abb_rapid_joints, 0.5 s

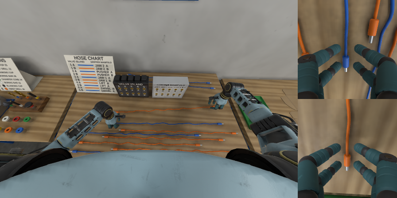R joints 33 48 -40 51 62 -69 -13, 468 -497 887, 0 0 -100, 100 8 0, 21, tips 19 -19 131, 19 19 131, -19 19 131, -19 -19 131. L joints -4 39 -30 110 31 -85 35, 332 233 887, 0 0 -100, -100 0 0, 22, tips 19 19 131, 19 -19 131, -19 -19 131, -19 19 131. Torso joints 891. Base. Head 0 60. Camera 119 -1 1575, 51 0 -86, 0 -100 0
T_ROB_R: MoveAbsJ [32.8,48.3,-40.5,50.5,62.2,-69.5,-13.0], vmax, fine, tool0;
T_ROB_R: g_MoveTo 21.4;
T_ROB_R: Set_thumb [18.6,-18.6,130.8];
T_ROB_R: Set_index [18.6,19.0,131.0];
T_ROB_R: Set_middle [-18.6,19.1,131.0];
T_ROB_R: Set_ring [-18.6,-18.9,131.0];
T_ROB_L: MoveAbsJ [-4.5,39.0,-29.5,110.5,30.9,-85.3,35.5], vmax, fine, tool0;
T_ROB_L: g_MoveTo 22.0;
T_ROB_L: Set_thumb [18.6,19.3,131.5];
T_ROB_L: Set_index [18.6,-18.9,131.2];
T_ROB_L: Set_middle [-18.6,-18.9,131.3];
T_ROB_L: Set_ring [-18.6,18.9,131.2];
Set_torso [891.5];
Set_base [0.0,0.0,0.0];
Set_head [0.1,59.5];

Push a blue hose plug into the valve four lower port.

T_ROB_R: MoveAbsJ [35.2,43.1,-41.0,40.3,61.1,-65.9,-16.8], vmax, fine, tool0;
T_ROB_R: g_MoveTo 21.8;
T_ROB_R: Set_thumb [18.6,-18.8,130.9];
T_ROB_R: Set_index [18.6,19.3,131.1];
T_ROB_R: Set_middle [-18.6,18.7,131.1];
T_ROB_R: Set_ring [-18.6,-19.2,131.1];
T_ROB_L: MoveAbsJ [-3.4,36.7,-31.2,104.4,29.4,-81.4,33.7], vmax, fine, tool0;
T_ROB_L: g_MoveTo 22.1;
T_ROB_L: Set_index [18.6,-18.7,131.3];
T_ROB_L: Set_middle [-18.6,-19.2,131.4];
T_ROB_L: Set_ring [-18.6,18.7,131.3];
Set_base [0.1,0.0,0.0];
